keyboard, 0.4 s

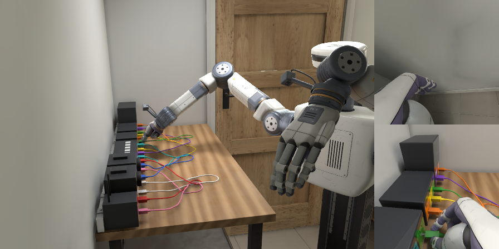R -228 509 1440, -61 79 1, 2 0 100, 0, tips 10 40 123, 18 60 126, 6 45 63, -10 43 56, -22 41 50. L 201 273 547, 0 100 0, 77 0 64, 96, tips 15 12 123, 21 -106 124, 4 -106 125, -13 -107 122, -28 -104 102. Base. Camera 551, -1 29 96, 100 2 0

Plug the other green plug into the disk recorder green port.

R> a4 thumb 2 0 1
